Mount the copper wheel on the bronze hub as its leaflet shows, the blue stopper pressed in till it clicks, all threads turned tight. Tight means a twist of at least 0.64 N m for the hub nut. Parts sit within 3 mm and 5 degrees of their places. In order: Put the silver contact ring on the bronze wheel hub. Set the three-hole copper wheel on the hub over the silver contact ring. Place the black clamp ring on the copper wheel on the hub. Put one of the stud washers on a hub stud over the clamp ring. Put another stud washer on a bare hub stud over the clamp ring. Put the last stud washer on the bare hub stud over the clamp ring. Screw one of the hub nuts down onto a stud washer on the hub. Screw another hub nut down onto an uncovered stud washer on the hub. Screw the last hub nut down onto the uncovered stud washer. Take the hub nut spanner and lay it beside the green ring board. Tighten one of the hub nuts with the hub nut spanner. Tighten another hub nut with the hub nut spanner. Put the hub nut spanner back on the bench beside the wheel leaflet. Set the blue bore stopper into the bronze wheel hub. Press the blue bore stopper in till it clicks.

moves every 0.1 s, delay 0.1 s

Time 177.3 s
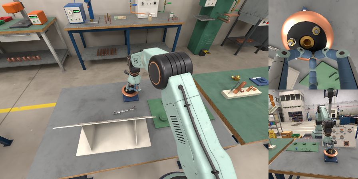C547 R501652390500600500600500504008t500488632i510506632m489505632e527552316

R500500500500558500500
R500500501500558500500
R500500501500554500500
R500500500500534500500
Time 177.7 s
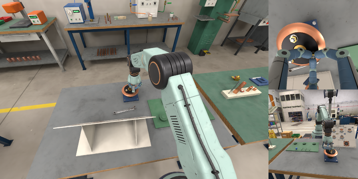C547 R501652390500600500567500426008t500488632i510506632m489506632e527552317

hold
hold
hold
Rt500503498i496497497m504498497
R500500501500496500500t500501500i499500500m501500500
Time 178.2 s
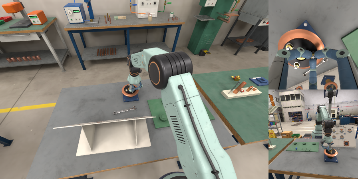C547 R501652390500600500552500415008t500488632i510506632m489506632e527552316

R500500501500476500500t500498500i502501500m498501500
R500500500500454500500t500495500i504502500m497502500
R500500500500444500500
R500500500500443500500m498502500
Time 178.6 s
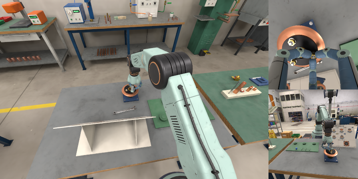C547 R501652390500600500585500447014t500485632i513508632m486507632e527552316

R500500500500442500500m499501500
R500500500500443500500
R500500500500443500500i501500500
R500500500500442500500
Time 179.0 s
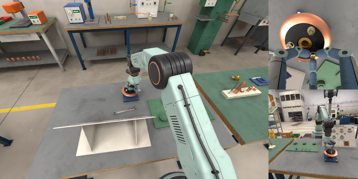C547 R501652390500600500595500530018t500483632i514508632m485508632e527552316

R500499500500442500500t500499500m499501500
R500499500500443500500t500499501i501501501
R500500500500442500500
R500500500500442500500
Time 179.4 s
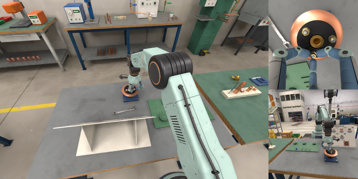C547 R501652390500600500538500593019t500482632i515509632m484509632e527552316

R500500500500443499500
R500500500500442499500
R500500500500443500500
R500500500500443500500
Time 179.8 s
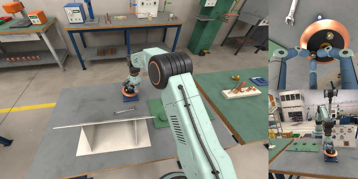C547 R501652390500600500453500588020t500482633i516509633m484509632e527552316

R500500500500442500500
R500500500500442499500
R500499500500442499500
R500499500500442500500
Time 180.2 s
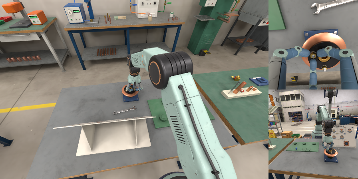C547 R501652390500600500402500521020t500482633i516509633m484509632e527552316

R500500500500442500500
R500500500500443499500
R500500500500442499500
R500500500500447500500
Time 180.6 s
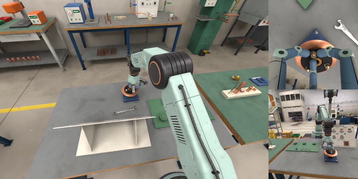C547 R501652390500600500421500439020t500482633i516509633m484509632e527552316

R500500500500467500500
R500500500500488500500
hold
hold
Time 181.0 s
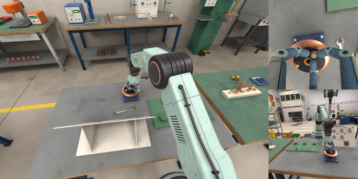C547 R501652390500600500452500412020t500482633i516509633m484509632e527552316

Rt500505500i496497500m504498500
hold
Rt500505500i495497500m504498500
Rt500505500i495497500m504498500
Rt500505500i499500500m504498500
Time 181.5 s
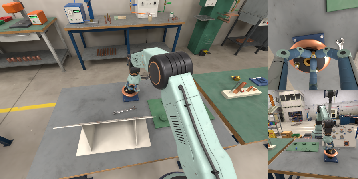C547 R501652390500600500452500412011t500487633i512507633m488507632e527552316

Rt500499499m502499500
Rt500502497i495497496m503498497
Rt500504496i491495494m506496495
R500500500500504500500
R500500500500524500500i493496495
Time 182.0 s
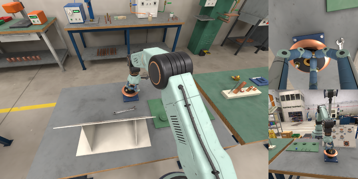C547 R501652390500600500451500413008t500488632i511506633m489506632e527552316

R500500500500545500500
R500500500500556500500
R500500500500558500500t500505497i492495494m507497495
R500500501500558500500t500506497m508496495
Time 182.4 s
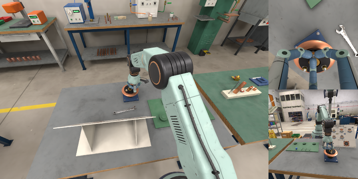C547 R501652390500600500407500462008t500488632i511506633m489506632e527552316

R500500501500557501500t500506496i491494493m508496494
R500500500500557501500
R500500500500558500500
R500500501500558500500
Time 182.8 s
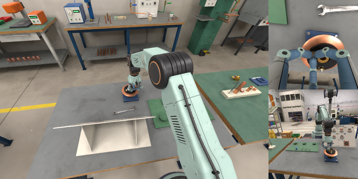C547 R501652390500600500411500547007t500488632i510506633m489506632e527552316

R500500501500557500500
R500500501500558501500
R500501501500558501500
R500501501500558500500
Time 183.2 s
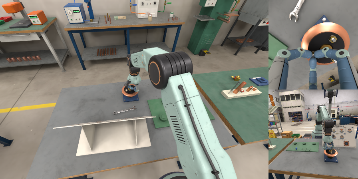C547 R501652390500600500479500598007t500488632i510506633m489505632e527552316

R500500501500558500500
R500500500500557500500
R500501500500557500500
R500501501500558500500
